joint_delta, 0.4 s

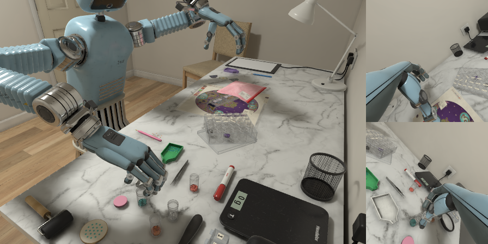R joints 52 97 -42 90 108 -40 -15, 622 -402 79, -7 -3 -100, 94 34 -7, 39, tips 16 62 127, 25 117 127, 6 117 127, -11 118 123, -27 120 106. L joints 97 77 -43 121 71 -92 64, 580 160 275, 0 0 -100, -100 0 0, 108, tips 16 -23 126, 25 -155 127, 6 -155 127, -11 -156 122, -28 -156 103. Torso joints 212. Camera 918 -703 483, -44 74 -51, 86 51 1

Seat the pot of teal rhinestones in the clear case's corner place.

R502486468493498529490497t500501500i500498500m500499500r500497500l500497500 L499500499499499501500500
